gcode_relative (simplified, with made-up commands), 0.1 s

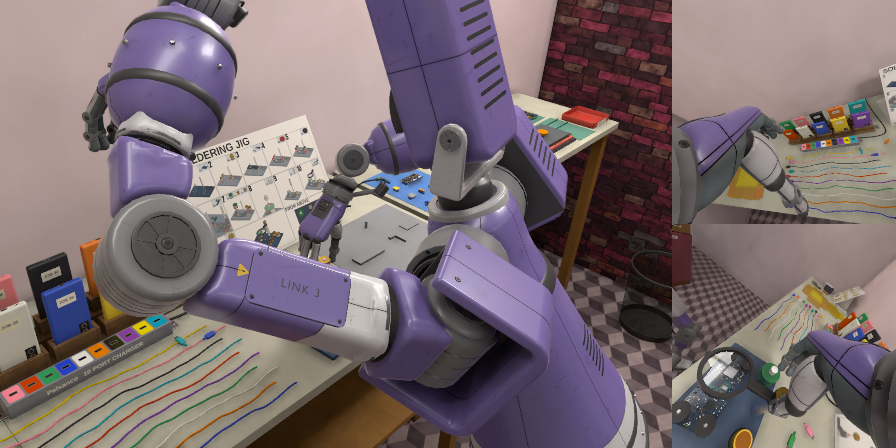R 368 -279 129, 0 0 -100, 35 94 0, 44, tips 14 14 125, 23 73 126, 6 73 125, -10 41 66. L 464 110 541, 0 0 -100, -100 0 0, 96, tips 15 12 123, 21 -106 124, 4 -106 125, -13 -107 122. Base. Camera -5 725 877, 28 -81 -52, -94 -34 3

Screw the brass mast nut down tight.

T1 G91 G1 X2.0 Y-9.7 Z-0.1 A0.0 B0.0 C0.0 S36.3
T1 M100 (thumb) 0.5 0.9 0.2
